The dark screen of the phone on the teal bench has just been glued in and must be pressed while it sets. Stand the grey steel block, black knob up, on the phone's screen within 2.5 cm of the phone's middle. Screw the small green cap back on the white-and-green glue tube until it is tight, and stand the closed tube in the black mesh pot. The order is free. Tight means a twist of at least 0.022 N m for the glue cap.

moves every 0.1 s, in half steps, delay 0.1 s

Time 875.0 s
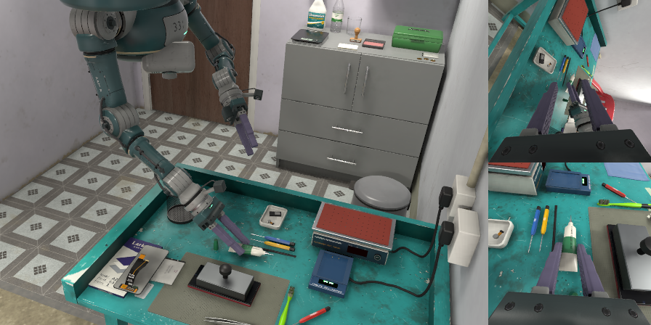C532 R509690465572563473465500406027e425627510 L513652521537557427517418445042e486617620

R501422545499468494500
R501430561501462493500
R503438571501460493500
R502444572501460493500 L498498499
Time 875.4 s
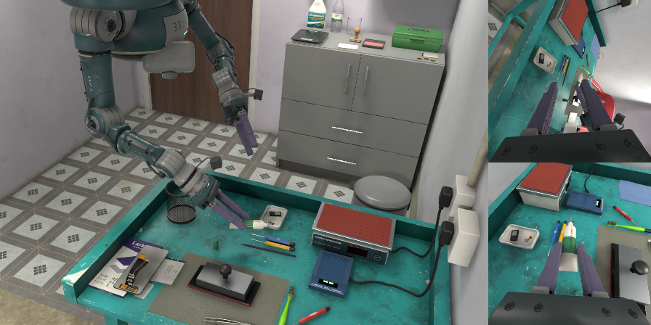C532 R509673475579561491488500401027e414627509 L513652521537557427517418445042e486617620

R501450574501458493500 L492492491502502494500
R499454572501458493500 L487486478503504487500
R501458571501460493500 L489492457504506485500
R499460570502462494500 L496502445504506485500
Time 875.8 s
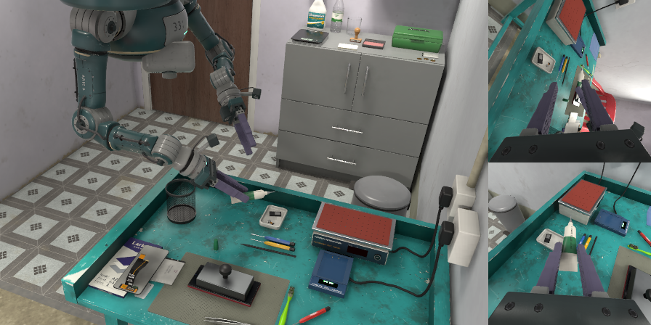C532 R509664488581558510512500401027e410626505 L512651519538557427513418444042e485617618

R499468557501468496500 L501508449503504490500
R498476543501474496500 L502508463501502493500
R499488523 L501506480
R501496508501494498500 L501502493501500498500
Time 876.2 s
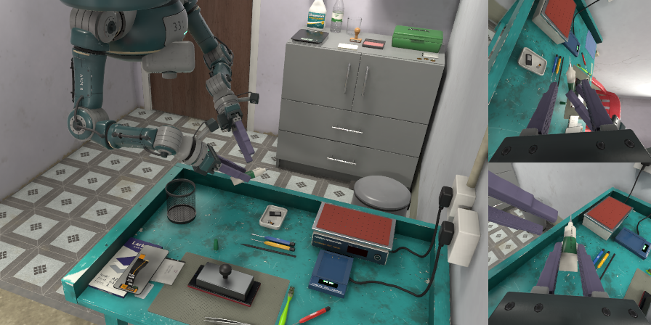C532 R509658499579555528534500406027e410625502 L512652509540555427505419442042e485618608

hold
R500500500
hold
hold
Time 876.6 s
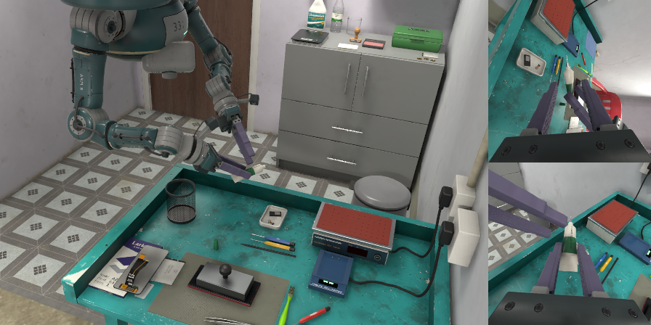C532 R509657500578554531536500407027e410625501 L512652508541555427505419441042e485618607

hold
L500500503
hold
hold
hold
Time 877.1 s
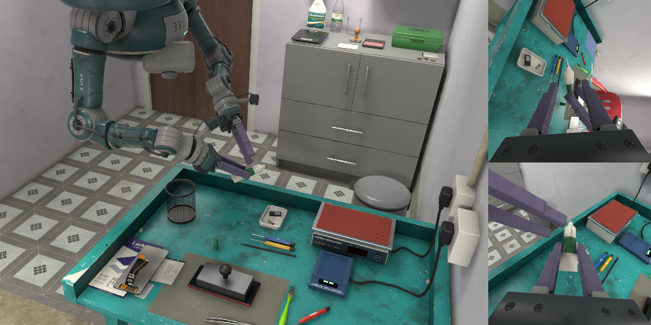C532 R509657500578554531536500407027e410625501 L512652509541555427505419441042e485618608

L505508491
L511516481500498500500
L516522472
L517522470499496502500
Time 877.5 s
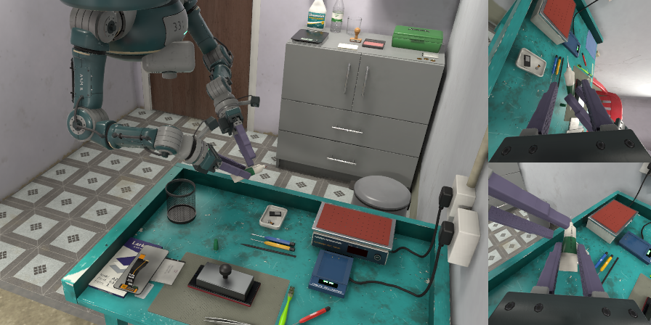C532 R509657500578554531536500407027e410625501 L513654507541555428505419441042e484618606

L516520474
L512518479
L507512488500498500500
L502504494
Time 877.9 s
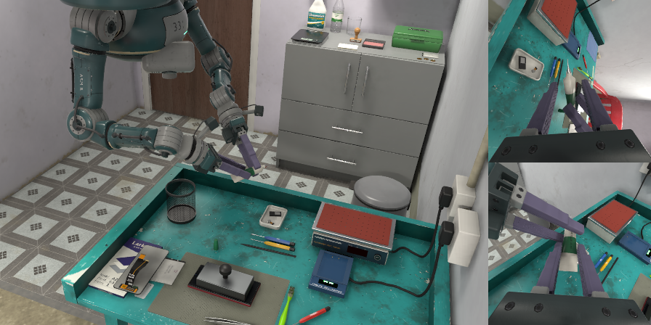C532 R509657500578554531536500407027e410625501 L516658501542555428507419442042e483617599

hold
L500500500500500500493
hold
hold
hold
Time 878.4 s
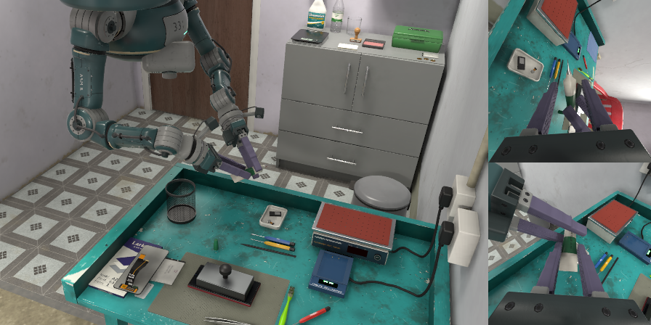C532 R509657500578554531536500407027e410625501 L516659501542555428507419442042e483617598

L500500500500500500493
hold
L500500500500500500493
hold
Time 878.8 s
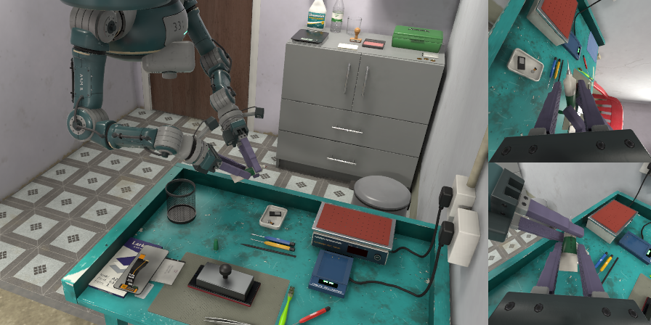C532 R509657500578554531536500407027e410625501 L516659501542555428507419442029e483617598

L500500500500500500493
hold
hold
L500500500500500500493
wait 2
R500500500500500500514
R500500500500500500513
hold
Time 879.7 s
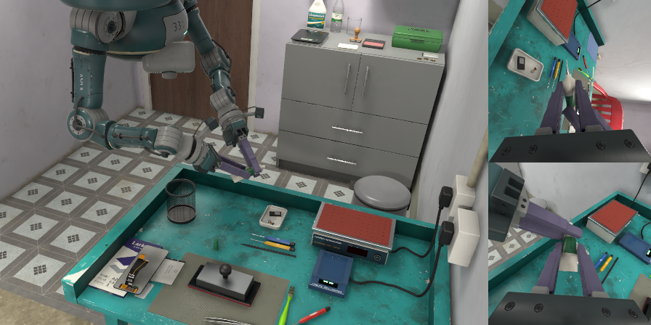C532 R509657500578554531536500407027e410625501 L516659501542555428507419442019e483617598

hold
hold
hold
R498498499
R494496498
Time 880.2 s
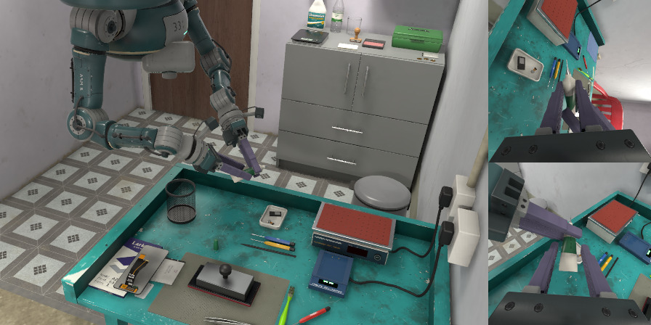C532 R509657500578554531536500407040e410625501 L516659501542555428507419442019e483617598

R490492497
R485490496
R481490492 L499498502501504496500
R476490485500502500500 L497496503503510490500
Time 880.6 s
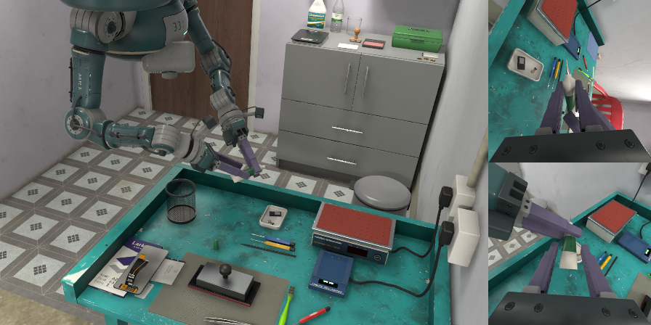C532 R507656500578554531536500407040e408625501 L516659501542555428507419442019e483617598

R475496479499506502500 L496496505504516483500
R476508472500510503500 L496494505506522477500
R479518469500514503500 L493492505507526472500
R480524465500514503500 L492492506506528471500
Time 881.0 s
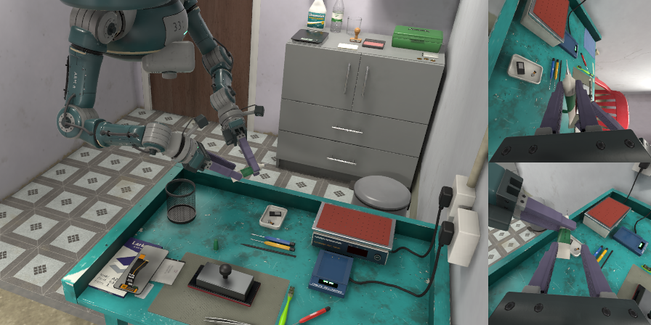C532 R502655496579555528533500406040e403624500 L515658501541553425492421440019e485616600

R480528465499516504500 L492492506506528471500
R481528463499516504500 L492492506506528471500
R481530466499516504500 L493492505506528471500
R483528465499514504500 L492492506506530471500
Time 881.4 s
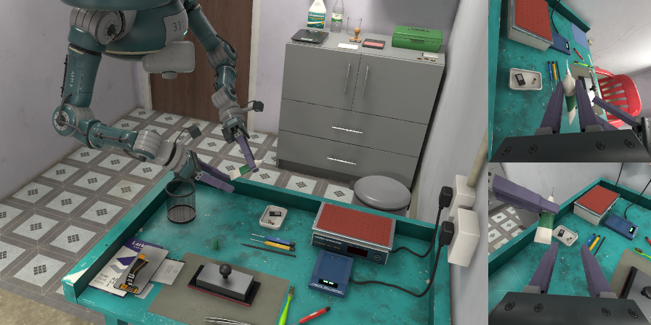C532 R498661489580557519523501403040e400624502 L514656503536548420465428440019e489614604

R481530466499514504500e490498499 L492492506507528470500
R480528465499514504500 L492494506509528471500
R478528464499514504494 L491494505506528471500
R481526463499514502500 L492492506506528471500
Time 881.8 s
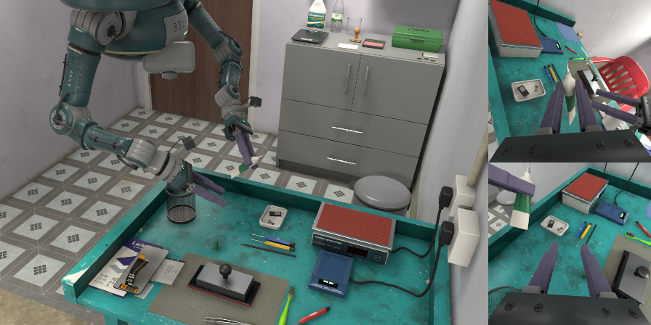C532 R494666482580560511513501401040e398623502 L512655504530546416439441446019e493611607

R483528467499514502500 L492492506506528471500
R482530469499514504500 L492494506507528472500
R483532467499512504500 L492494506507528472500
R483532470499512504500 L491494508506528471500
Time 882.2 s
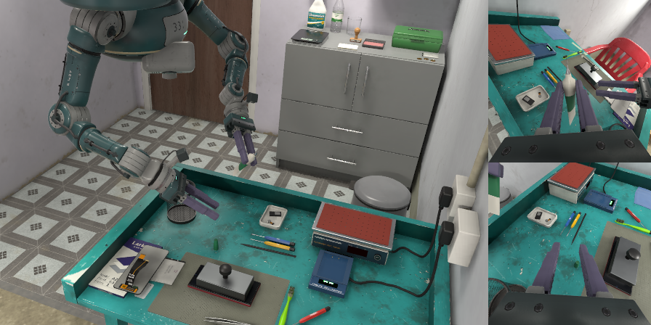C532 R490672475579561503503501400034e398623503 L511653505522544413419458458019e497607609

R488532477500510503500 L491494508506528471500
R492532485500508503500 L491494508507528470500
R496528492499506502500 L492494506507526470500
R500524497499506502500 L492494506507526472500
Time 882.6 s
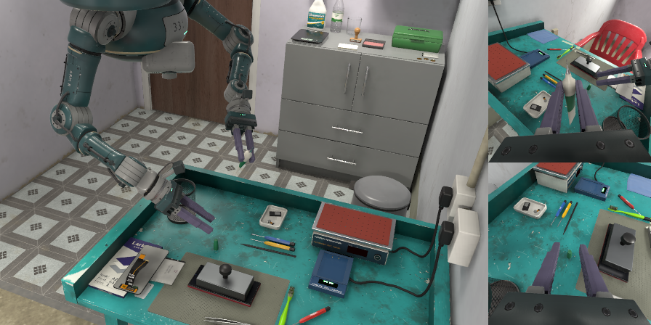C532 R488679470578563498496501400034e399624503 L509652507514545412406478474019e501602610

R500520500 L492494506506524474500
R500516500 L495496506504520480500
R498510499 L495498503503514487500
hold
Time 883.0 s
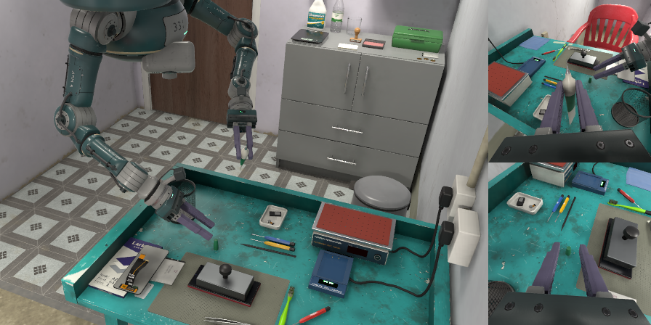C532 R488683469577563495494500400034e401624504 L507651508508546412401497490019e504597610

hold
L500500500500500500500
hold
R502502501
R506510499
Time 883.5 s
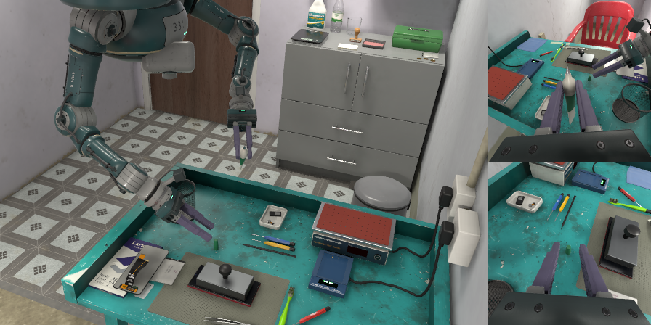C532 R487683469577563495494500400034e401625504 L507651508506547412400500493019e505596610

R511522499
R514530499
R516532500
R516530500
